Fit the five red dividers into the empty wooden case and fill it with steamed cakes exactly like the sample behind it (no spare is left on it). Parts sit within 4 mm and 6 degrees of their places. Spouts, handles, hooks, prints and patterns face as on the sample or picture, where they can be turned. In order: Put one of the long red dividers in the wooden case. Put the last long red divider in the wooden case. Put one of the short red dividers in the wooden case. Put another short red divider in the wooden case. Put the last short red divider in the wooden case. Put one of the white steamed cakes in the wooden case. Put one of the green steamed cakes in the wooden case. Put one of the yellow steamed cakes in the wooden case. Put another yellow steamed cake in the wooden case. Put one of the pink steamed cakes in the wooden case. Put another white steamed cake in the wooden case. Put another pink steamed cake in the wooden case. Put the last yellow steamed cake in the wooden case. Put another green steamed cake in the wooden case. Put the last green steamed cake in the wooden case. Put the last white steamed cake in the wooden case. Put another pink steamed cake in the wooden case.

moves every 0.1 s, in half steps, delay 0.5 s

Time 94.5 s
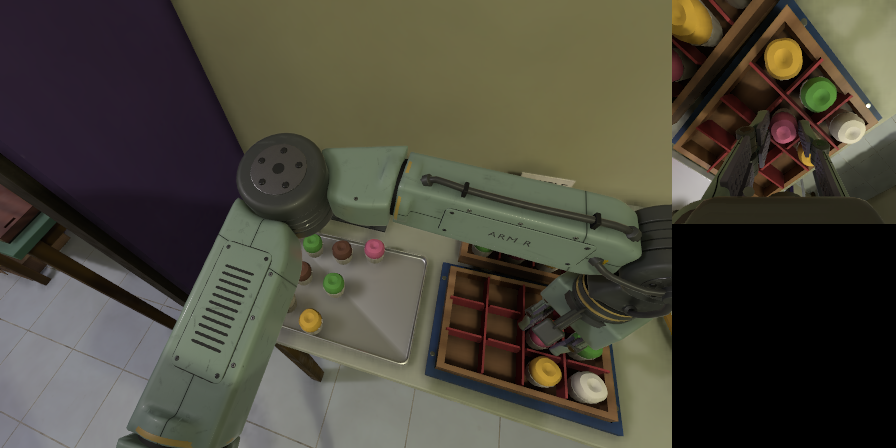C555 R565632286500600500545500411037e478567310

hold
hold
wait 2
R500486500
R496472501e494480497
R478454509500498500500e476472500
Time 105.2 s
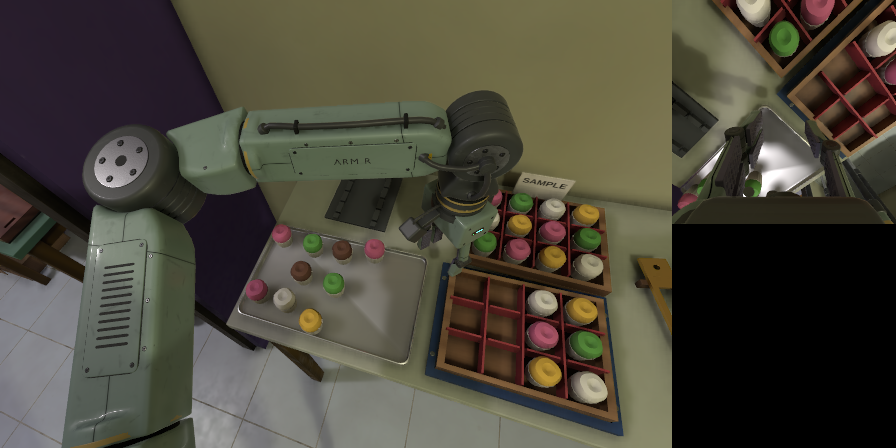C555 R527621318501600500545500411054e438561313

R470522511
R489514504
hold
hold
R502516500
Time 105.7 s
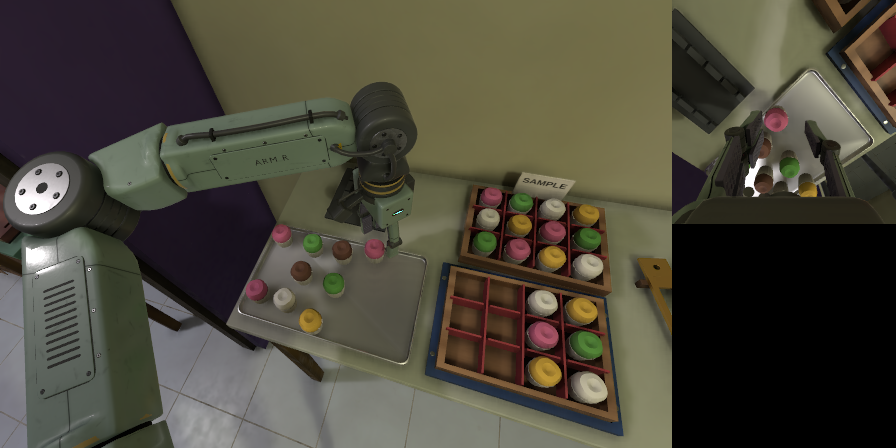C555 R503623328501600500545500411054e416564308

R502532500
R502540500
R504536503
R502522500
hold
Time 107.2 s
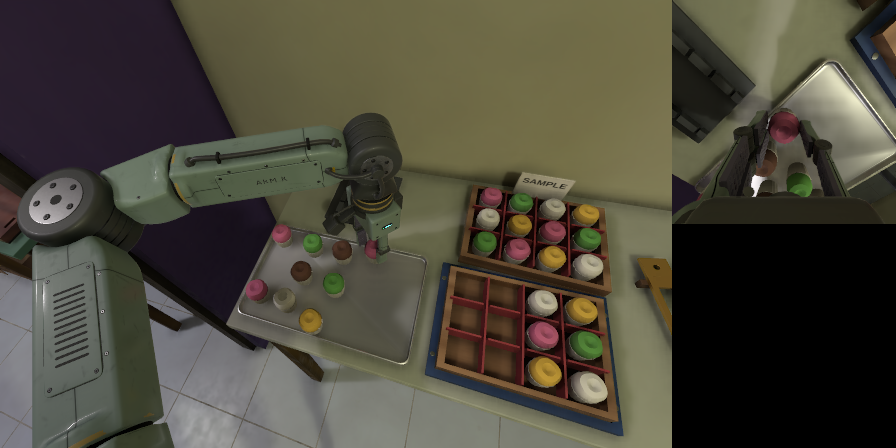C555 R501633329500600500545500411039e413570308

R500466500e505478497
R502438498e505470495
R510420491e509462493
R532430465e528462501
R557456437e543470509
R570480421e557474514
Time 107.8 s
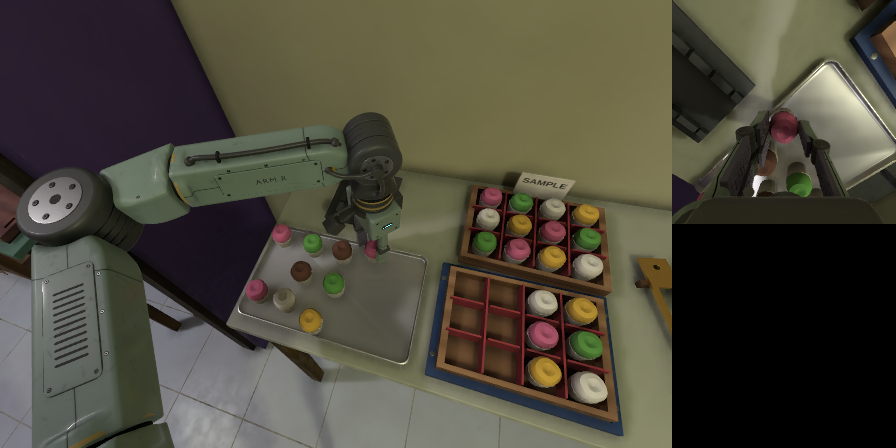C555 R501633329500600500545500411038e414569308

R573494419e562480515
R575498415e568486516
R574500419500500500500e575486513
R574500419e580504518
R575500417e590520519
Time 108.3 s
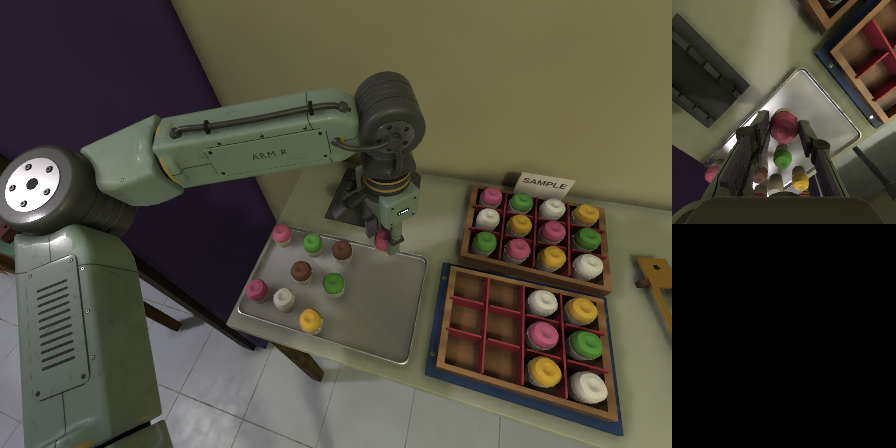C555 R508616322500600500545500411037e419560308

R573502419
R573506419
R567516428
R557530439e572504496
R535552461e545514499
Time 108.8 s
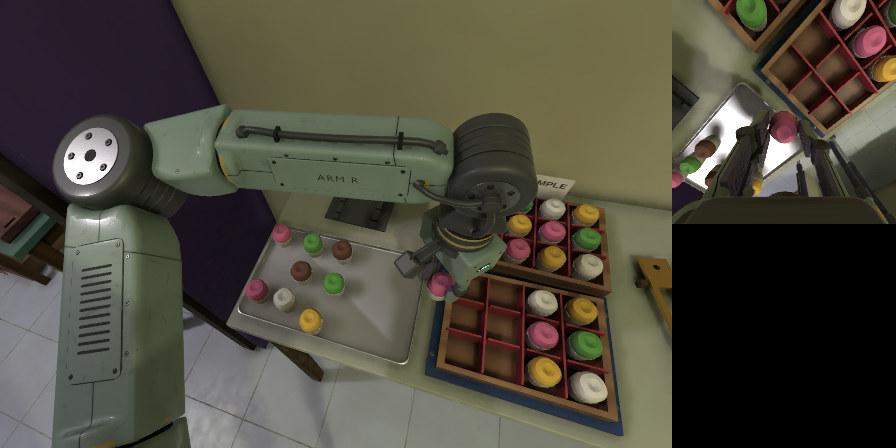C555 R528615299499600501545501411037e438556311

R513564486e519526505
R500556500e503524507
R500540500e499518506
R498522500
R500512500
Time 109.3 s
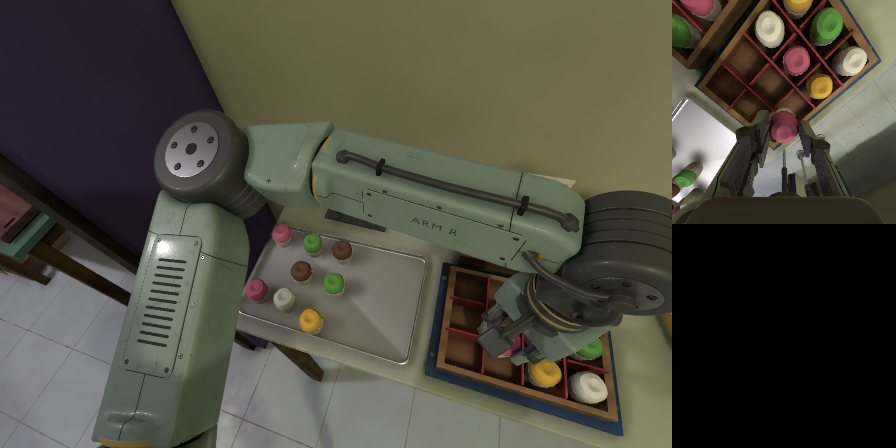C555 R546619279499600500545501411037e462558312

hold
hold
R500500500500500500511
hold
hold
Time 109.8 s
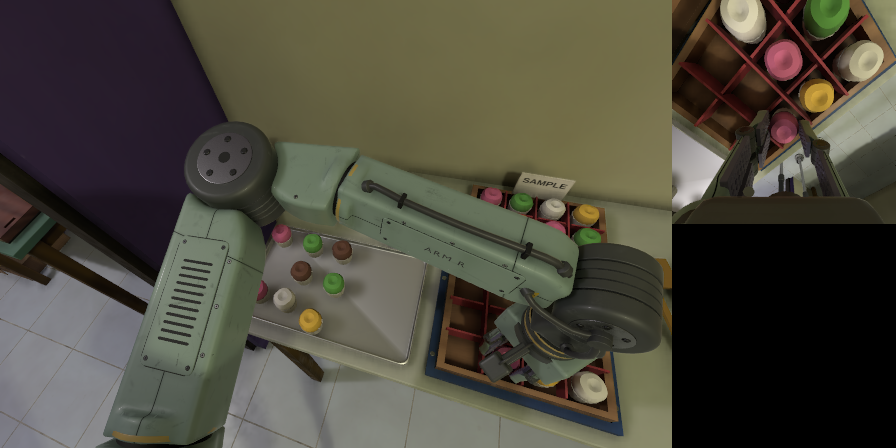C555 R547632277500600500545500411037e465563313

hold
hold
hold
R500486500
R496470501
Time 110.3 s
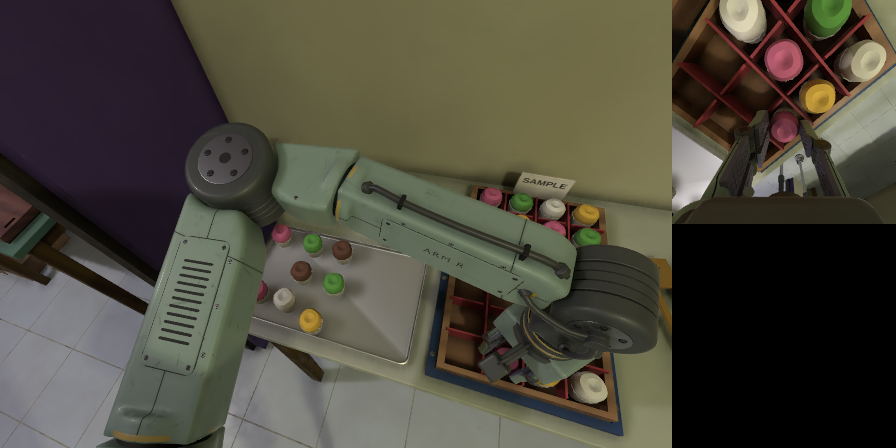C555 R547632277500600500546500411046e465564313

R475454506500504500500
R449446512500508500506
R422460519500512500500e417484500
R403482522500516500500e397496499
R392494524500516500500e383506495
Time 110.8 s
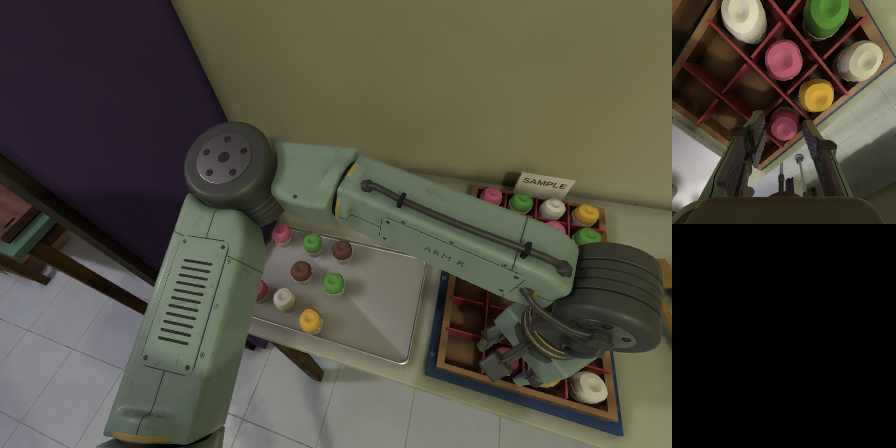C555 R547630277500600500545500411049e465563313

R390498524500516502500e382516490
R392500524500516502500e383520482
R392502524500518502500e383524472
R390502526498518502500e383528462
R392500524498516502500e384532454
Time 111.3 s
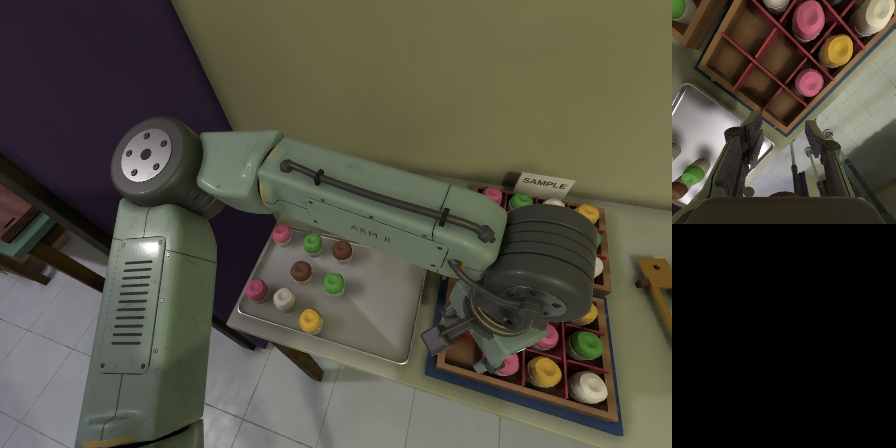C555 R529621282501600501536500407055e447560313

R394500525500516502500e389536447
R392502526500516502500e391536435
R399508523500516502500
R410516519500514502500
R437522516500510502500
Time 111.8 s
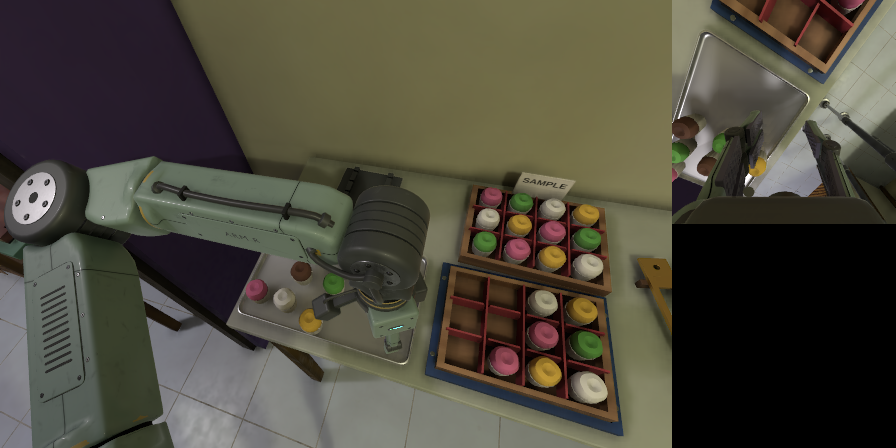C555 R500620289501600500521500402055e414566307

R468522509500508502500
R487514504
hold
R500500500
hold
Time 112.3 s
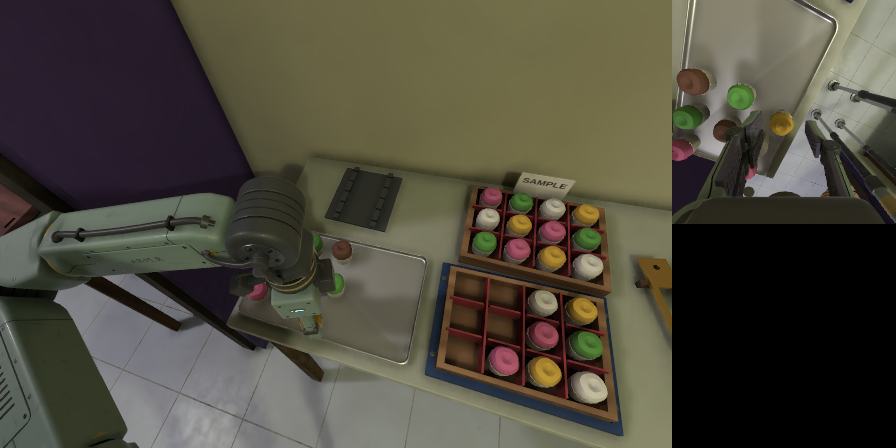C555 R474623295501600500508500400055e386577291

R502504500
R502516500
R500530498
R501538496e496514497
R501536496
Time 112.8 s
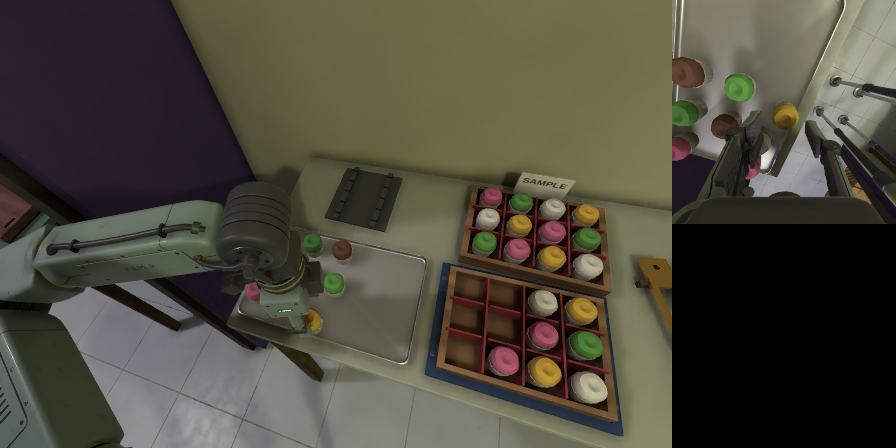C555 R471625296500600500505500400055e383580287

R502520498
hold
hold
R498500500500500500482
hold
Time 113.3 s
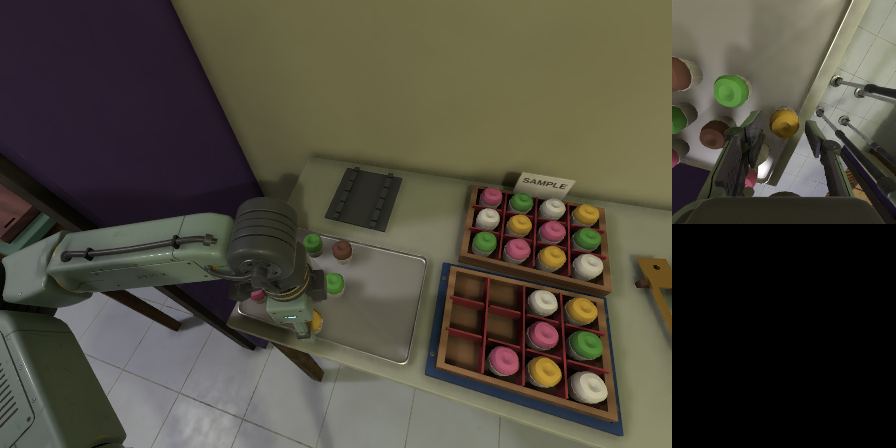C555 R471632295500600500505500400055e382583287

hold
hold
hold
hold
hold
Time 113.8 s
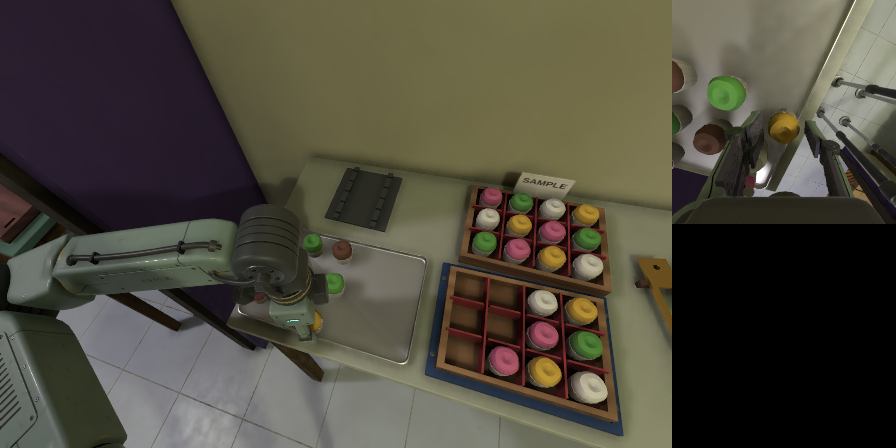C555 R471633295500600500505500400051e382584287

hold
R500486502
R502468500
R504440501e508458503
R512422500500498500500e512418500
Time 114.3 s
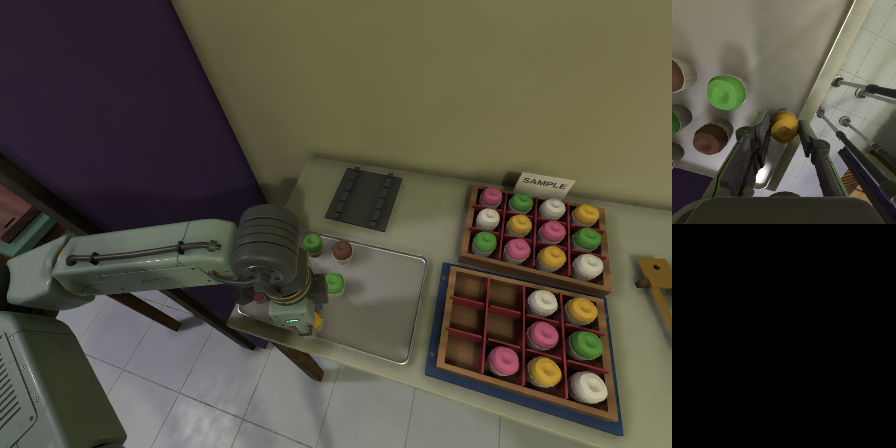C555 R471633295500600500505500400037e382584287

R545430497500494500500e541408523
R584452496500488500500e576422553
R604478495500484500500
R608492496500482500500e605476573
R612498495500482498500
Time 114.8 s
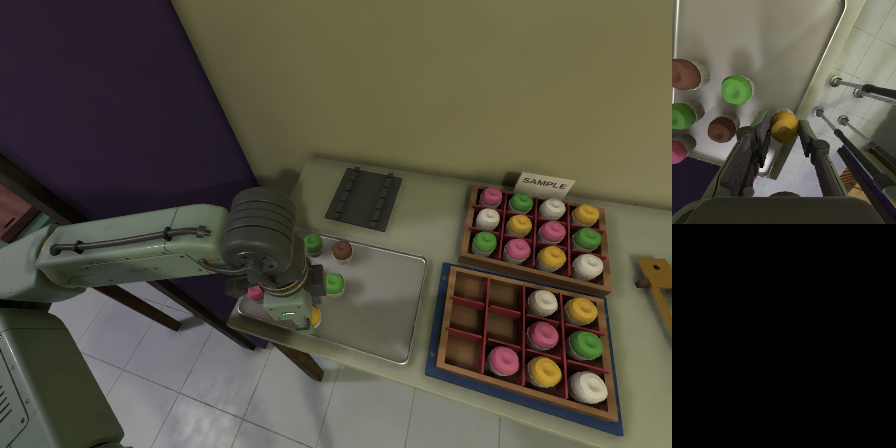C555 R472624295500600500505500400037e383579287

R610502494500482498500
R612502495500482498500
R610500496500484498500e613474529
R610502496500484498500
R610502496500482498500
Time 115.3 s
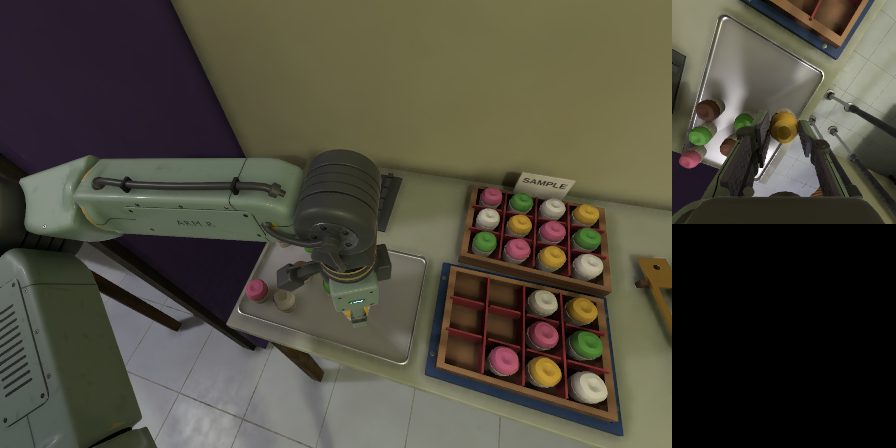C555 R495615294499600500518500402037e403562300

R608502496500482498500
R608506496502484498500
R600520497502486498500
R584534498500490500500
R549554500500494498500
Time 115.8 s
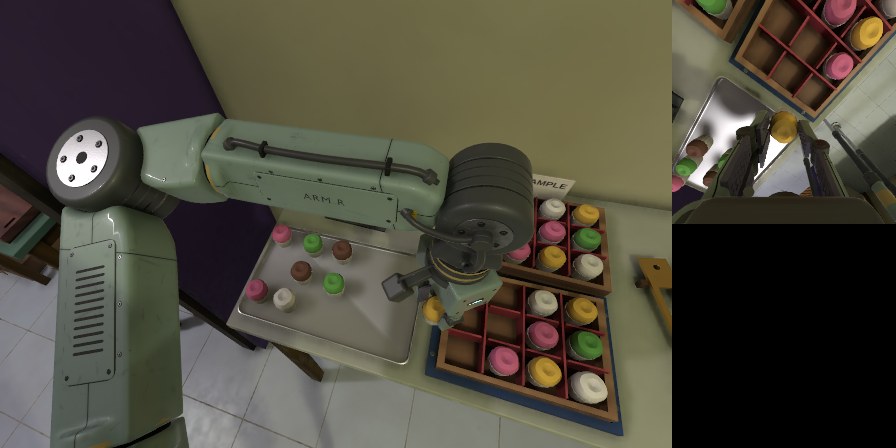C555 R525615292499600500533500406037e434556310

R518566501
R502560500
R500542502
R500524500500500500500
R498512500
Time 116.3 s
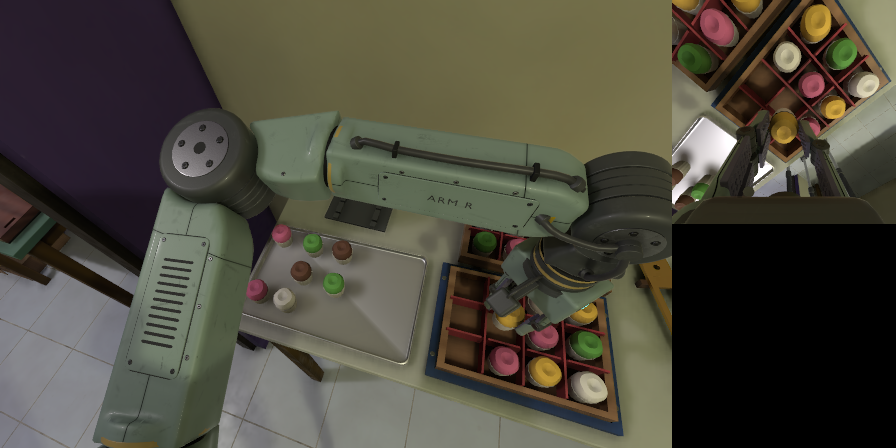C555 R551620290499600500545500411037e462558312

R498506500
hold
hold
R500500502500500500511
hold
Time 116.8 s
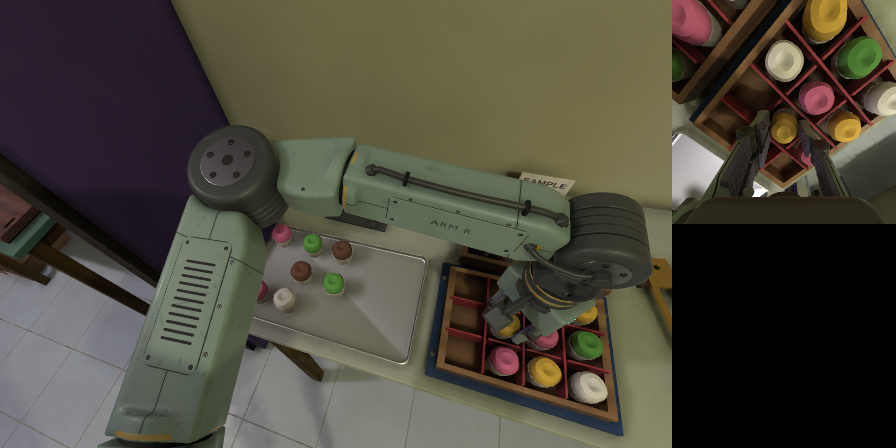C555 R552632290500600500545500411037e464565313

hold
hold
hold
hold
hold
hold
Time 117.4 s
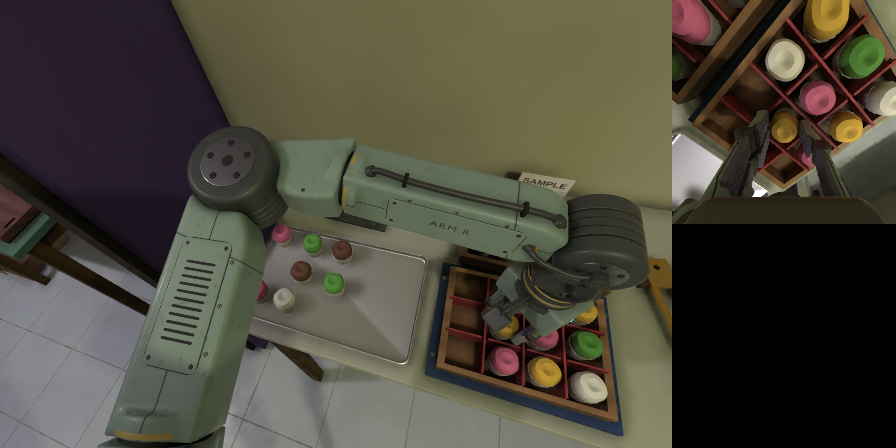C555 R551632291500600500545500411042e464565313

R500488500
R496472499e492482497
R479456505e476472496
R460446511500502500506e454470496
R432458521e427480500
R410478527e407492500
R397492531500502500500e393498496
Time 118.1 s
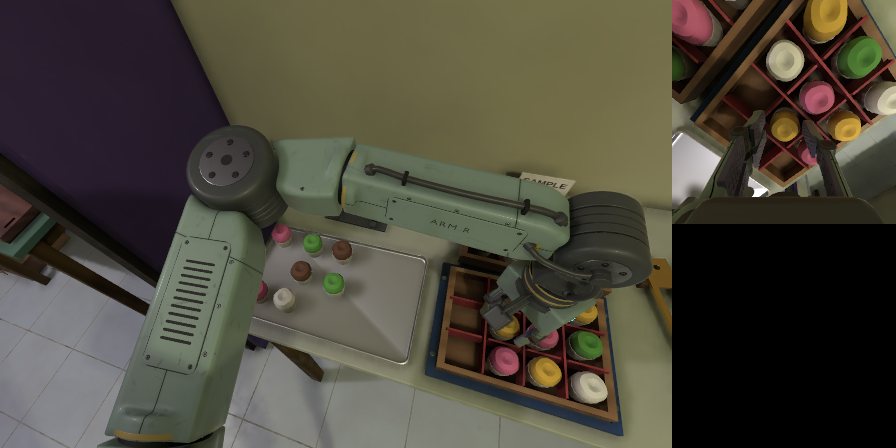C555 R551630291500600500545500411048e464565313

R398498529e394504490
R400500528500502502500e397508485
R400502530e398510479
R397502531500502502500e399510471
R400500530e400514465
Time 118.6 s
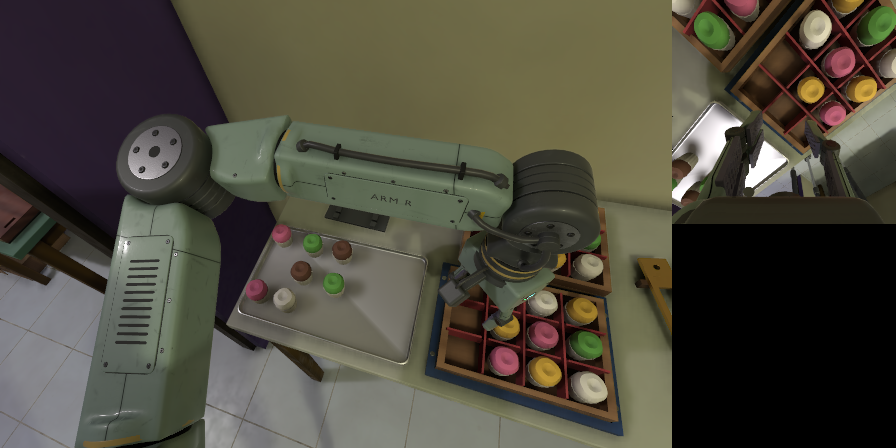C555 R535621296500600500545500410054e449559313

R398500529500502502500e401516459
R400502530e404516453
R408508527500502502500e417518453
R415516524500502502500e428522455
R445520515e452518470
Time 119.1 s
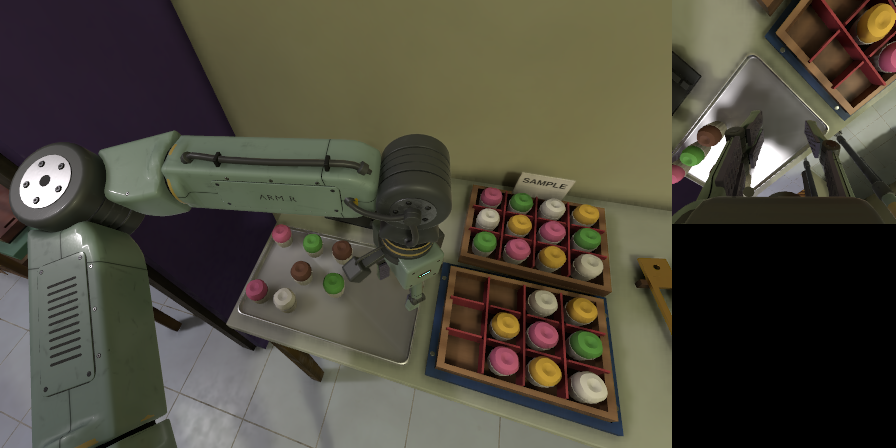C555 R508621304500600501543500410054e420561308

R472522508
R491514505500502502500
hold
R500500500500500500500
hold
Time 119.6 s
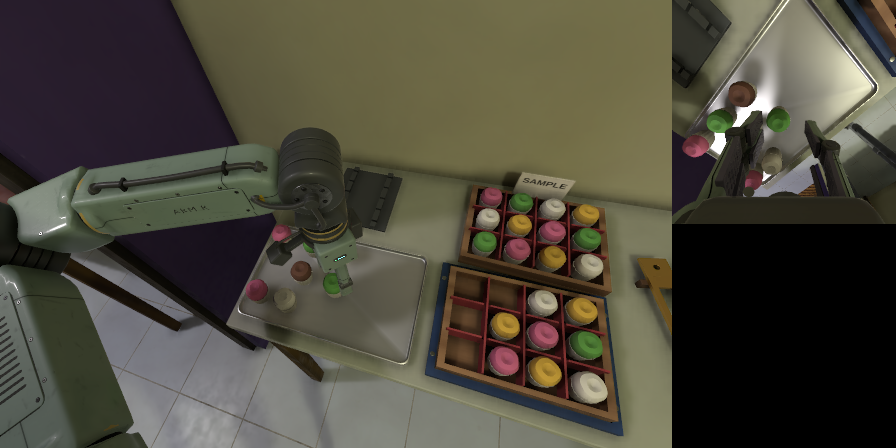C555 R483623311500600500541500409054e396567297

R500502500
R502516500
R502530500
R502538500
R502536500
